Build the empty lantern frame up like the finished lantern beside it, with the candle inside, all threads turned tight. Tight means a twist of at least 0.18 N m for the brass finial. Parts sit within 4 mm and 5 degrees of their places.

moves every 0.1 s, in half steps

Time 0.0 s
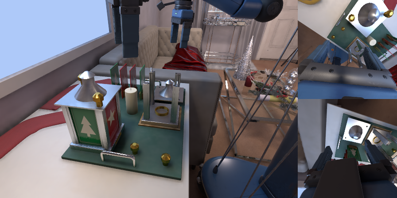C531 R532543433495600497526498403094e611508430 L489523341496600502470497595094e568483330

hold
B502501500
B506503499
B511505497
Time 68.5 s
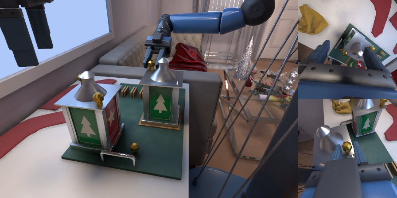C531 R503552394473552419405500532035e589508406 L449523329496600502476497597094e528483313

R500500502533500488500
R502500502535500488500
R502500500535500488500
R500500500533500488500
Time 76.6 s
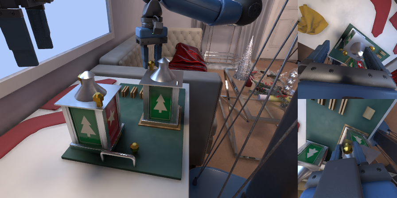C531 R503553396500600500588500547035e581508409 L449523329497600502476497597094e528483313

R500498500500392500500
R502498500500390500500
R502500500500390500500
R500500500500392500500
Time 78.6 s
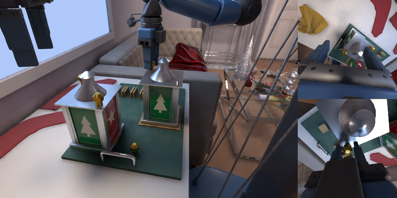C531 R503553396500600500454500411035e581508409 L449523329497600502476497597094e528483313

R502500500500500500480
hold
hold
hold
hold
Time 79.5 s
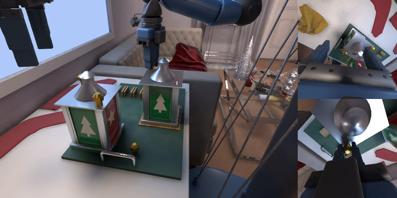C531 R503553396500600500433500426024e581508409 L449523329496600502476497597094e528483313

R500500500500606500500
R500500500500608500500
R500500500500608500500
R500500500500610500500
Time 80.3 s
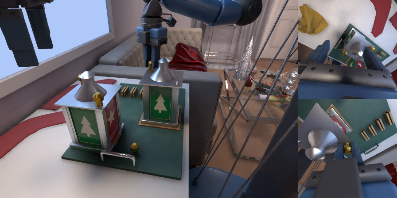C531 R503553396500600500432500574024e581508409 L449523329497600502476497597094e528483313

R500498500500610500500
R500498500500610500500
R500498500500610500500
R500498500500608500500
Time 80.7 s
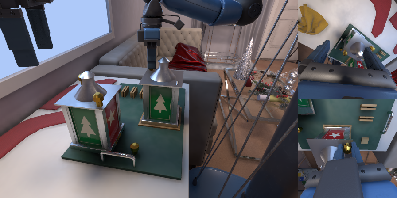C531 R503553395500600500510500600024e581508409 L449523329497600502476497597094e528483313

R500498500500608500500
R500498500500610500500
R500498500500610500500
R500498500500610500500
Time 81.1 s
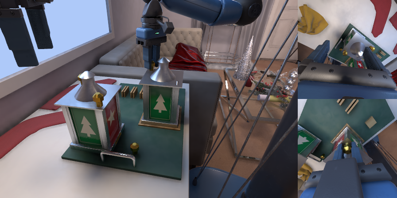C531 R503553395500600500580500559024e581508409 L449523329497600502476497597094e528483313

R500498500500610500500
R500498500500608500500
R500498500500608500500
R500498500500610500500
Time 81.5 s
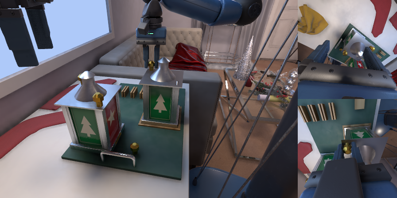C531 R503553395500600500598500480024e581508409 L449523329497600502476497597094e528483313

R500498500500610500500
R500498500500610500500
R500498500500610500500
R500498500500602500500
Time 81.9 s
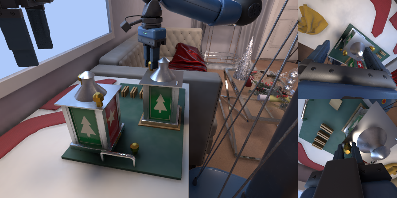C531 R503553395500600500552500414024e581508409 L449523329497600502476497597094e528483313

R500498500500562500500
R500498500500522500500
hold
hold
R500498500500500500511
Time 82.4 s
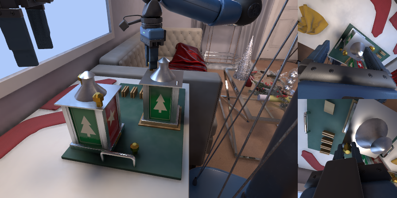C531 R503553395500600500535500406024e581508409 L449523329497600502476497597094e528483313

hold
hold
hold
R502500500500492500500
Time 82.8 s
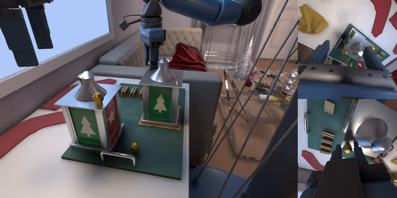C531 R503553395500600500535500406035e581508409 L449523329497600502476497597094e528483313

R502500500500452500500
R500500500500412500500
R500498500500394500500
R500498500500392500500
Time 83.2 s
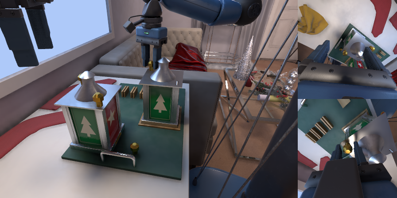C531 R503553396500600500585500448035e581508409 L449523329497600502476497597094e528483313

R502500500500392500500
R502500500500390500500
R500500500500390500500
R500500500500390500500
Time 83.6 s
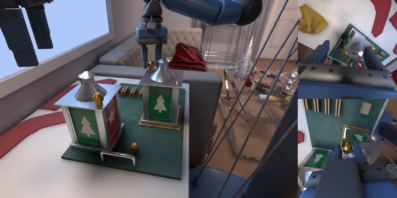C531 R503553396500600500596500528035e581508409 L449523329497600502476497597094e528483313

R500500500500390500500
R500498500500392500500
R500498500500392500500
R500500500500390500500
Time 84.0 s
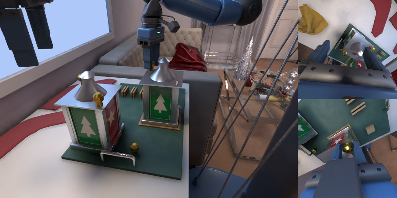C531 R503553396500600500544500590035e581508409 L449523329497600502476497597094e528483313

R500500500500390500500
R502500500500390500500
R502500500500392500500
R500500500502392500500
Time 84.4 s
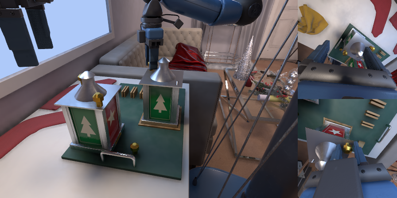C531 R503553396500600500462500593035e581508409 L449523329497600502476497597094e528483313

R500498500502390500500
R500498500500390500500
R500500500500392500500
R500500500500392500500
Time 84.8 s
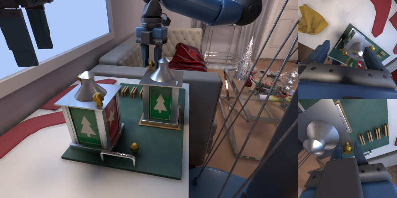C531 R503553396500600500406500534035e581508409 L449523329497600502476497597094e528483313

R500500500500390500500
R500500500500390500500
R500498500500392500500
R502498500500392500500
